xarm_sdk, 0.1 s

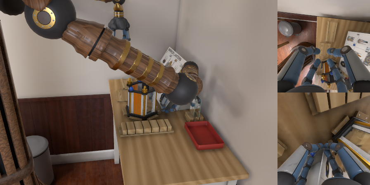R 714 -75 32, -14 37 -92, 1 93 37, 11, tips 0 -15 179, 14 0 179, 0 15 179, -70 0 179. L 677 346 301, 0 -1 -100, 92 40 0, 39, tips 0 29 179, 29 0 179, 0 -29 179, -29 0 178. Camera -122 -893 694, 55 71 -44, 80 -60 3
right.set_servo_cartesian([714.0, -75.5, 32.2, 157.9, -7.5, -177.4])
right.set_gripper_position(46)
right.move_thumb(0.0, -15.0, 178.7)
right.move_index(14.4, -0.2, 179.2)
right.move_middle(-0.2, 15.3, 179.3)
right.move_ring(-69.9, 0.3, 178.6)
left.set_servo_cartesian([677.1, 346.0, 301.0, 179.9, 0.4, 113.5])
left.set_gripper_position(171)
left.move_thumb(0.0, 29.4, 178.6)
left.move_index(29.4, -0.5, 178.6)
left.move_middle(0.0, -29.5, 178.6)
left.move_ring(-29.2, 0.4, 178.5)

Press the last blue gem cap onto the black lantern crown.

right.set_servo_cartesian([713.0, -72.6, 31.5, 158.1, -7.7, -177.3])
right.set_gripper_position(47)
right.move_thumb(0.0, -14.8, 178.6)
right.move_index(14.9, -0.2, 179.1)
right.move_middle(-0.2, 15.3, 179.2)
right.move_ring(-69.5, 0.3, 178.5)
left.set_servo_cartesian([677.4, 346.0, 300.8, 179.9, 0.4, 113.6])
left.set_gripper_position(170)
left.move_thumb(0.0, 29.5, 178.1)
left.move_index(29.7, -0.5, 178.2)
left.move_middle(-0.6, -29.2, 178.3)
left.move_ring(-29.9, 0.3, 178.2)
